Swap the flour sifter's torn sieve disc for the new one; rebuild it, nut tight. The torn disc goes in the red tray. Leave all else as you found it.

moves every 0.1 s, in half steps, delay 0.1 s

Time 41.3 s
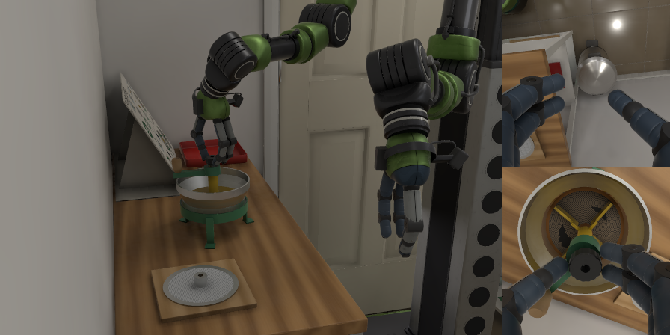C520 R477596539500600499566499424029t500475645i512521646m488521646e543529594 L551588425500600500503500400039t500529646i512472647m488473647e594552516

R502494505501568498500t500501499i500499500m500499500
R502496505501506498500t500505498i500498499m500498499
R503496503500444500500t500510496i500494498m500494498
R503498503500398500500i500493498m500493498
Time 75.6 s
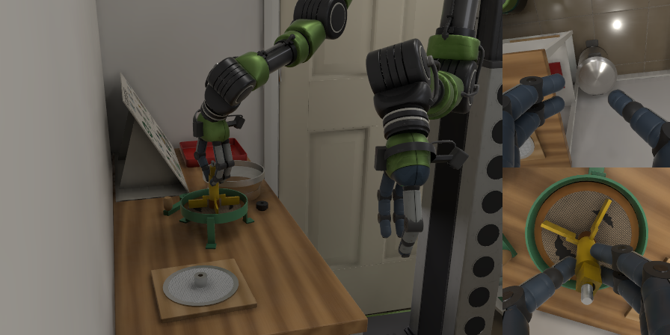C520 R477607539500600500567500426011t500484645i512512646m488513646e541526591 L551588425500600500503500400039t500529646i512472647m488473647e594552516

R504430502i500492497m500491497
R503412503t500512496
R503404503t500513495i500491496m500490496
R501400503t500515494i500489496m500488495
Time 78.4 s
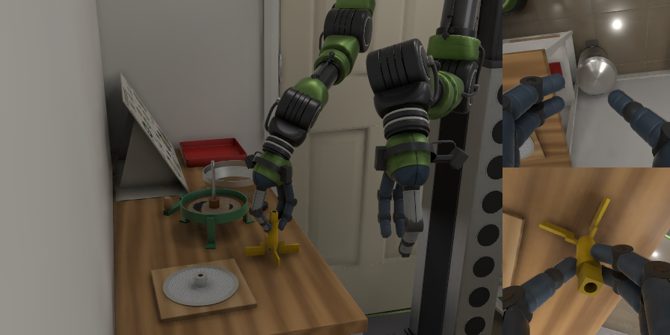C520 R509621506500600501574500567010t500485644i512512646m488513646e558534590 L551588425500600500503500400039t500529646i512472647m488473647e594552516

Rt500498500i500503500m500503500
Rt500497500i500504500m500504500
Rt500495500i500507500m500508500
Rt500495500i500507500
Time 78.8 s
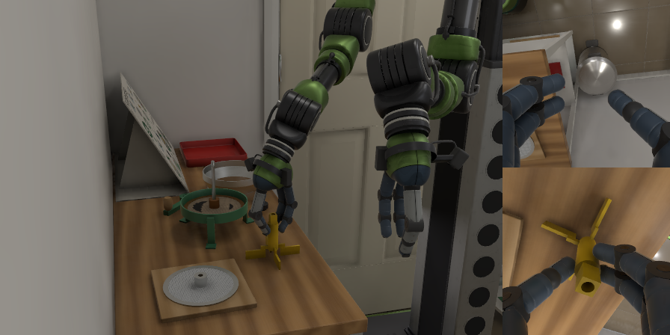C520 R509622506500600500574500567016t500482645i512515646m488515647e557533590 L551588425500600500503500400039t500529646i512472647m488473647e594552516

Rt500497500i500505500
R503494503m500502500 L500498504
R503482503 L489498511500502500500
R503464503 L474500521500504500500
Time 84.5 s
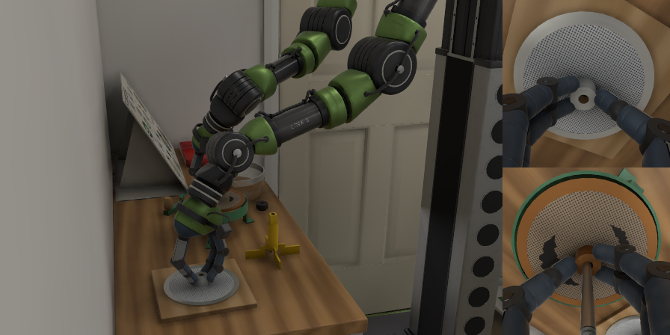C520 R477614539500600500593499463013t500484645i512514646m488514647e546534598 L474631474500600500420500440014t500516645i512485646m488484647e562542517

R503394503
R503394503
R501390507
R502382512500504500500
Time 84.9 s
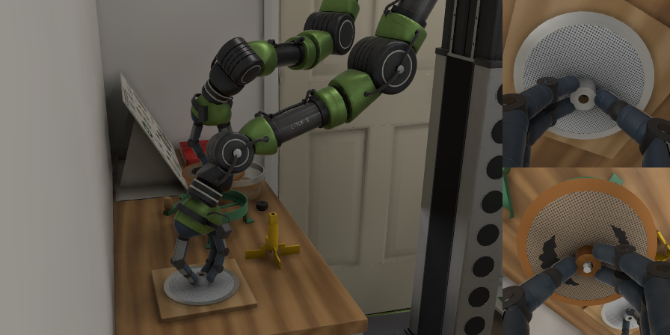C520 R477597539500600499593500463013t500484645i512514646m488514647e548536600 L474632474500600500420500440014t500516645i512485646m488484647e562542517

R499378528500508500500
R499382549500512500500t500508497i500494498m500493497
R495402578500514500500t500509496i500493498m500492497
R495430604501514498500t500510496m500491497
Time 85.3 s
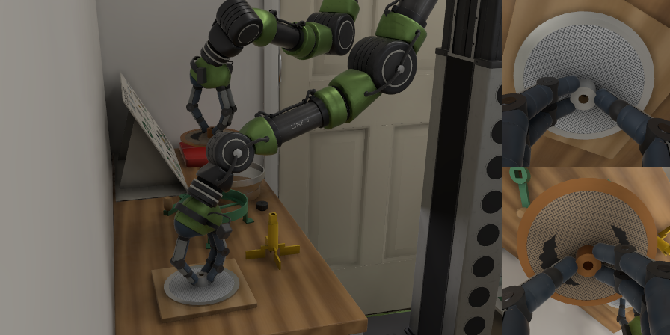C520 R477577543500600499591500459013t500484645i512514646m488514647e548537601 L474631474500600500420500440014t500516645i512485646m488484647e562542517

R494462623501514498500
R492490633501516498500
R491512635500516500500i500492497
R493528636502516501500
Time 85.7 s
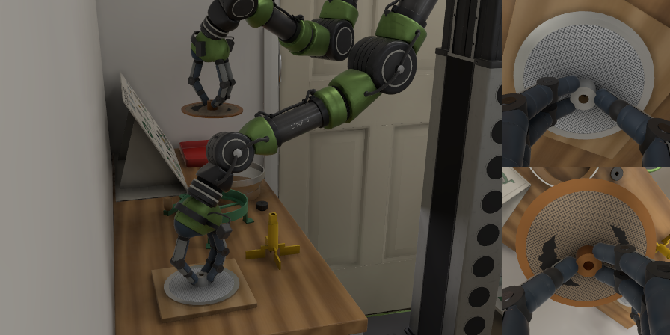C520 R476568561500600499588499452013t500484645i512514646m488514647e550542610 L474631474500600500420500440014t500516645i512485646m488484647e562542517

R494538632502514501500 L504494502
R493546630503514499500 L504488502
R494552628500512500500 L504478502
R493556625500512500500 L501466503
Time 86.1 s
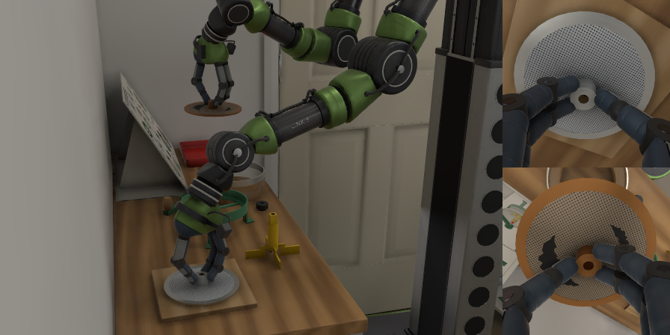C520 R475574583500600499583499444013t500484645i512514646m488514647e555548623 L475631474500600500420500440014t500516645i512485646m488484647e563542517

R496560624500510500500 L504452506500502500500
R495562621502510501500 L507438514500504500500
R495564620502510501500 L513430525500506500500
R495564620502510501500 L516428539500508500500t500491497i500507498m500508497
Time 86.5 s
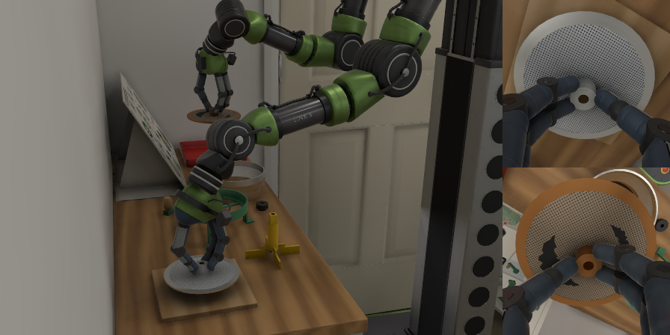C520 R474584604501600499579499439013t500484645i512514646m488514647e561552633 L475624475500600500419500441014t500515645i512485646m488484647e566544519

R496566618500510500500 L523434553500510500500t500490496i500507497m500509497
R494566619500508500500 L526442563500512500500i500508497
R494566619500508500500 L530448569500512500500
R495564620501510503500 L530454573500512500500
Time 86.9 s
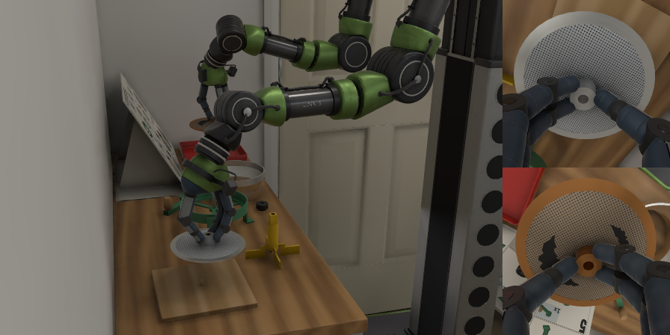C520 R473595624501600499576498435013t500484645i512514646m488514647e567554639 L478613482499600500416499445013t500515645i512486646m488484647e574549524

R496564618501510503500 L532458574501512498500
R496564618501510503500 L531460576501512498500
R494566617502510501500 L532462574501512498500
R494564619502508501500 L532466574502512501500
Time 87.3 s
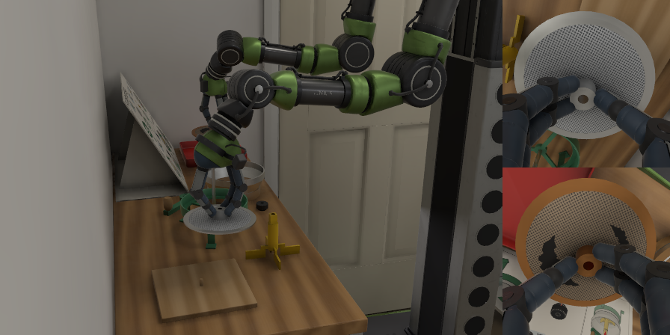C520 R472607644501600499572499431013t500484645i512514646m488514647e571554643 L483606495499600499413499451013t500515645i512486646m488484647e582552529

R493562614502508501500 L530472569502512501500
R496558609500508500500 L526480561
R495550594500508500500 L520490550500506500500
R498538573502506501500 L517500533501504498500
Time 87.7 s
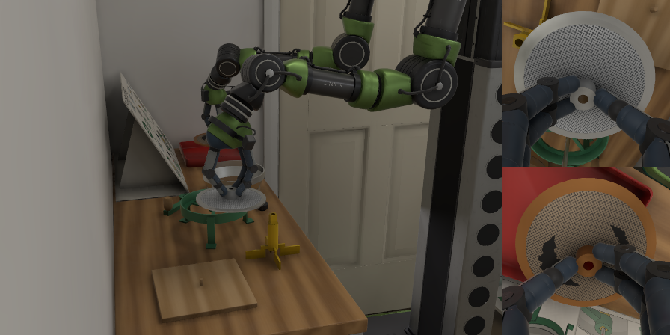C520 R471618664501600499569498427013t500484645i512514646m488514647e569554645 L488601506499600500410499457013t500515645i512486646m488484647e589554532

R498524547 L509504519
R499512523
hold
hold
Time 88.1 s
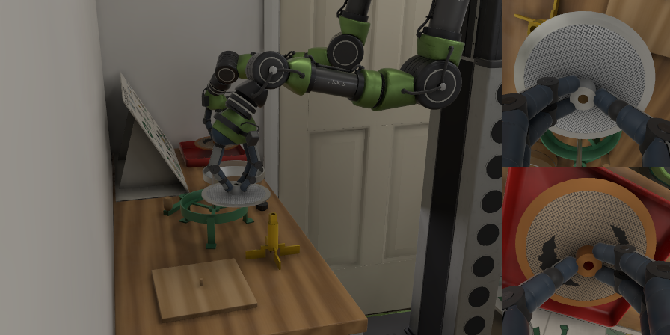C520 R471623674501600499567498426013t500484645i512514646m488514647e566554647 L490601511500600500409500459013t500515645i512486646m488484647e591554533

hold
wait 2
R503498499
R503498497 L501498498
hold
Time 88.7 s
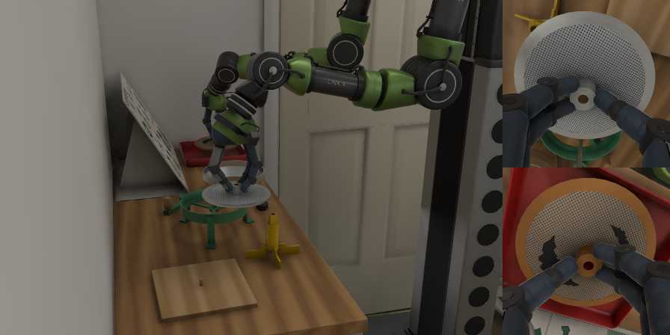C520 R471624674501600499567499426013t500484645i512514646m488514647e566554647 L490601511500600500409500459013t500515645i512486646m488484647e591554533

hold
hold
R486500498496500498500 L503486499
R472506495493500497500 L502468501
R471524497 L500440506
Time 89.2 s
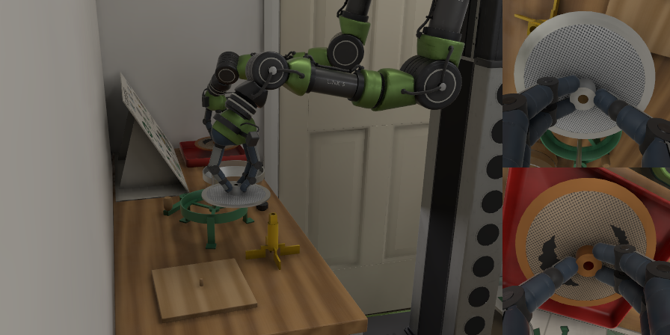C520 R470624673501600499567499426013t500484645i512514646m488514647e566554647 L490601511500600500409500459013t500515645i512486646m488484647e591554533

R484544498 L494420515
R496548498 L485412535503502499500
R501538498t500506498i500494498m500493497 L473420558
R503522499t500502499i500498499m500497499 L462456581
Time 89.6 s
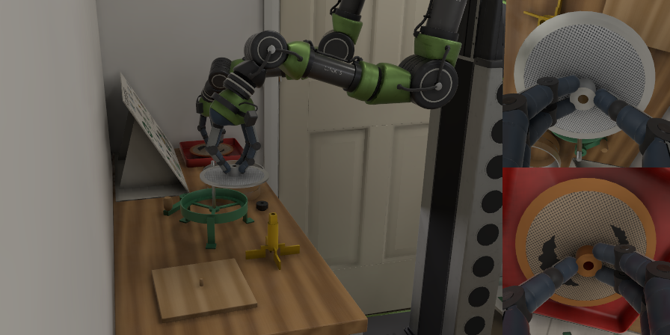C520 R466630673503600496567495426013t500484645i512514646m488514647e560552648 L489590513500600500409500459013t500515645i512486646m488484647e589554533

R502510501500500500500t500499500i500501500m500501500 L453496595503500497500
Rt500498500i500502500m500502500 L453526595
Rt500497500i500504500m500504500 L457536588
Rt500496500i500504500m500504500 L466532570
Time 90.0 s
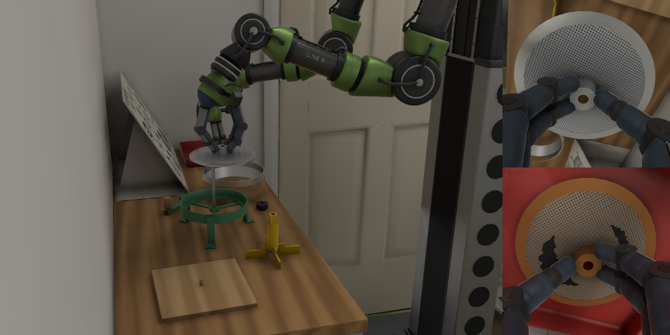C520 R467633673503600496567495426016t500482645i512516646m488516647e559552649 L482586528501600502409502459013t500515645i512486646m488484647e581552536

Rt500494500i500507500m500508500 L476522551
Rt500496500i500505500m500506500 L488512528
Rm500504500
Rm500501500
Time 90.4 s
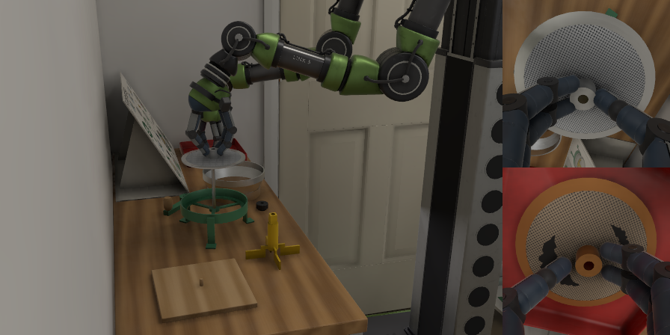C520 R466633673503600496567495426028t500477645i512522646m488522647e559552649 L477591538501600502409502459013t500515645i512486646m488484647e577551538

Rt500499500 Lt500491497m500510496
hold
hold
L502500501
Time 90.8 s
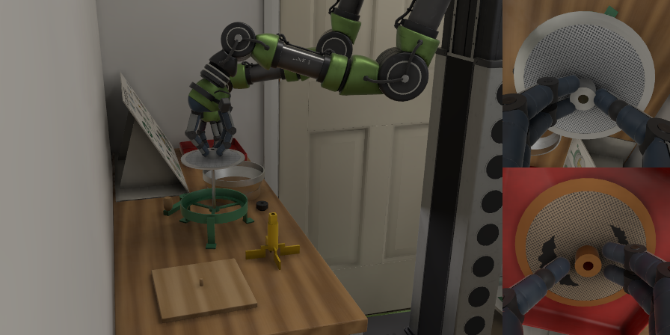C520 R467633673503600496567495426030t500476645i512523646m488523647e559552649 L477591538501600502409502459013t500515645i512486646m488485646e577551538

L502504501
L502508501501500498500
L503512499
L501512498
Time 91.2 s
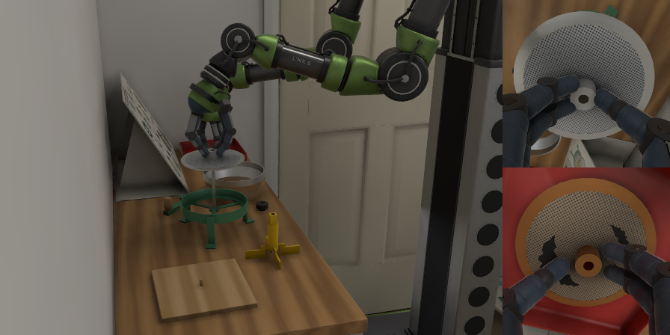C520 R466633673503600496567495426030t500476645i512523646m488523647e559552649 L477592539501600502409502459013t500515645i512486646m488485646e577551538

L503512499
L503510499
hold
L503502499
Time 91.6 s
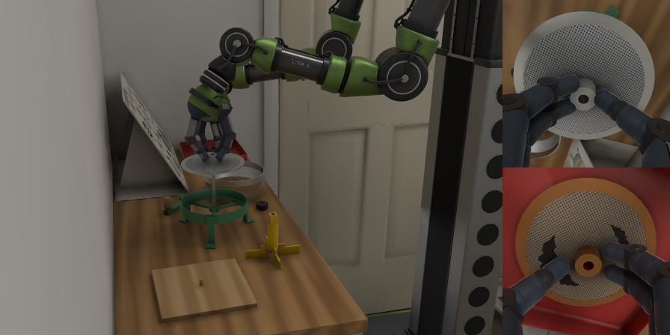C520 R466633673503600496567495426030t500476645i512523646m488523647e559552649 L477594538502600502409503459013t500515645i512486646m488485646e577551538

hold
hold
L503510499
L503524499
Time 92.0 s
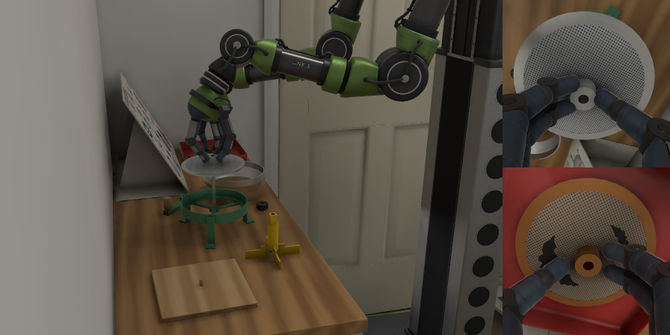C520 R466633673503600496567495426030t500476645i512523646m488523647e559552649 L477595538502600502409503459013t500515645i512486646m488485646e577551538

L503546499
L503564499
L503578499
L503584499
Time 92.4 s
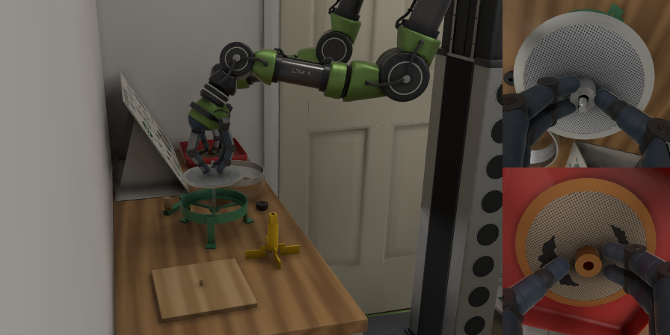C520 R466633673503600496567495426030t500476645i512523646m488523647e559552649 L477603538502600502409503459013t500515645i512486646m488485646e578551538

L503580499
L502570501
L503552499
L502536501t500493498i500506498m500507498
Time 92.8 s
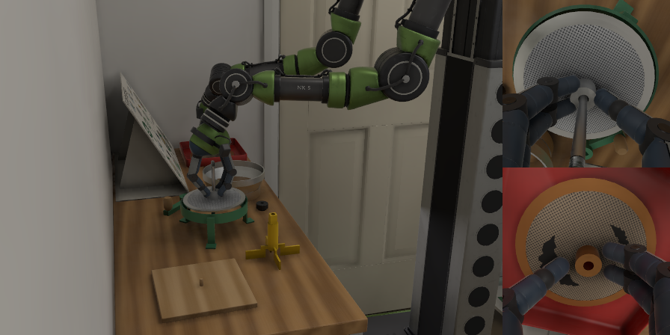C520 R466633673503600496567495426030t500476645i512523646m488523647e559552649 L477616538502600502409503459013t500515645i512486646m488485646e578551538

L503520499t500498499i500502499m500502499
L503510499t500501500i500499500m500499500
Lt500502500i500498500m500498500
Lt500503500i500497500m500497500
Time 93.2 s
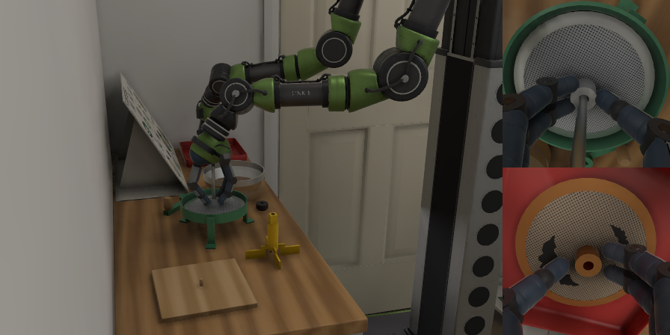C520 R466633673503600496567495426030t500476645i512523646m488523647e559552649 L477620538502600502409503459016t500517646i512485646m488483647e577551538

L503498499500498500500t500504500i500496500m500496500
Lt500506500i500493500m500494500
Lm500496500
Li500496500
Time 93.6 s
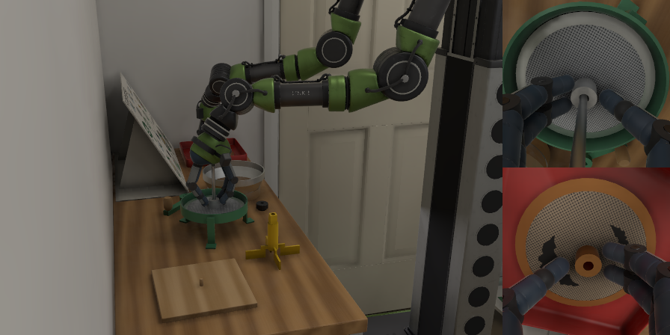C520 R466633673503600496567495426030t500476645i512523646m488523647e559552649 L477620538502600502409503459026t500522646i512480646m488479647e577551538

hold
R503490499 L503490499
R503472499 L503474499
R505448487500496500500 L503444499
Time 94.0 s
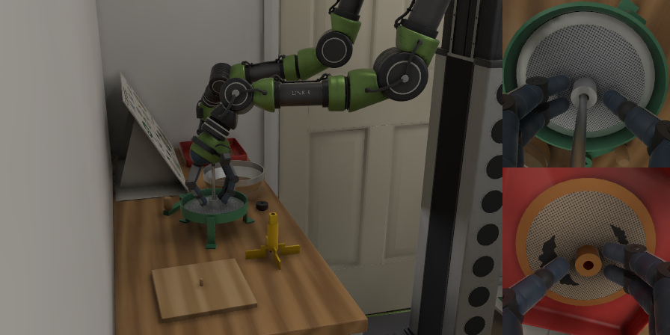C520 R466632673503600496567495426030t500476645i512523646m488523647e559552649 L477620538502600502409503459029t500524646i512477647m488477647e577551538

R512426466500488500500 L503410499
R520418437500482500500 L502382501
R528422408500482500500 L502366501
R533436384500478500500 L507360494500494500500
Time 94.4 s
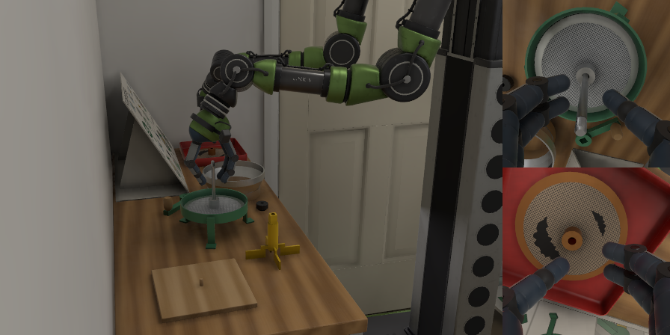C520 R468621667503600496571496430030t500476645i512523646m488523647e564553647 L477605539502600502409503459030t500524646i512477647m488477647e578551538

R536448372499472502500 L511358483500484500500
R536458368499462502500 L526368463500476500500
R539464367499454502500 L543384440500470500500
R539470365500450500500t500499500i500501500m500501500 L561410417499466497500
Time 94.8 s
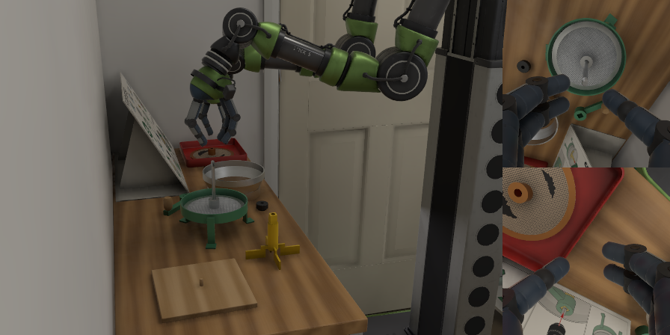C520 R473612645502600497582497444030t500476645i512523646m488523647e572555644 L479582535501600502413502451030t500524646i512477647m488477647e577550538

R539472365499452502500 L573436398499462497500
R538476362497454501500 L581460389499458497500
R538478362497456501500 L584478381498456499500
R538480362498458499500i500501500 L585492380498456499500
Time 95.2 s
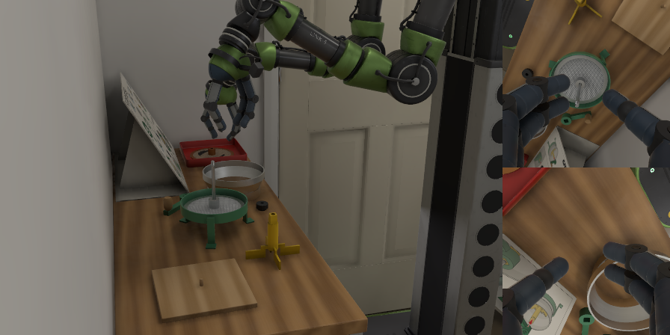C520 R479607622502600498595498469032t500475645i512524646m488524647e578555643 L490571518500600503426502433030t500524646i512477647m488477647e580552535

R540482363498460499500 L585502380498458499500
R538482364498462499500 L584510381499462497500
R538484364499464502500 L584516381498464499500
R538484364499466502500 L584520383496468498500
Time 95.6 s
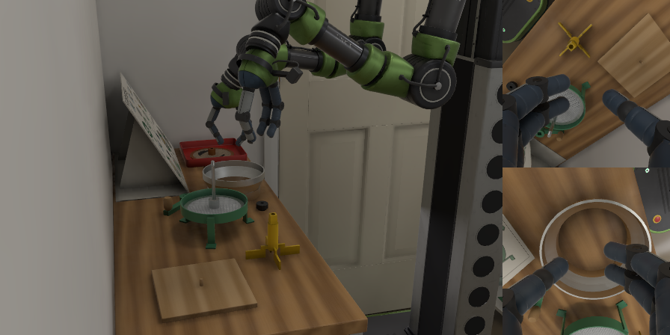C520 R485604599502600499600498492032t500475645i512524646m488524647e577555641 L504571498500600503444502417030t500524646i512477647m488477647e587553532

R540486363499466502500 L584524383496468498500
R540486363497464501500 L583526385498470499500
R538488364498464499500 L583528385498470499500
R538488364498462499500t500499500i500501500m500501500 L585528386498472499500
